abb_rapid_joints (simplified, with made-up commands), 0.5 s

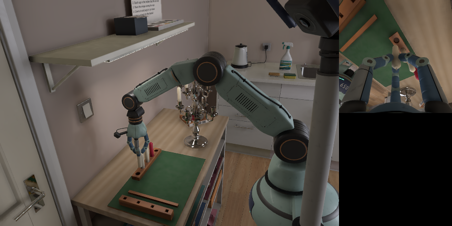R joints -2 40 77 2 59 66, 592 31 145, -1 3 -100, 42 -91 -3, 15, tips 0 -14 147, 14 8 146, -14 8 147. Torso joints 309. Base. Camera 82 816 775, 37 -82 -43, -92 -39 -4
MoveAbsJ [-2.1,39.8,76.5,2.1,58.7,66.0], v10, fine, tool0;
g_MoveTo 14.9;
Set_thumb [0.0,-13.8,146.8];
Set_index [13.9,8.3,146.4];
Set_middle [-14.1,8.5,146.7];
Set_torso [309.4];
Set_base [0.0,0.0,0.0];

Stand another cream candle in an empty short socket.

MoveAbsJ [8.3,28.4,85.1,9.8,64.6,51.0], v300, fine, tool0;
g_MoveTo 0.3;
Set_thumb [0.0,-7.3,143.9];
Set_index [6.4,3.7,142.6];
Set_middle [-5.9,2.9,142.5];
Set_base [0.0,-0.1,0.0];
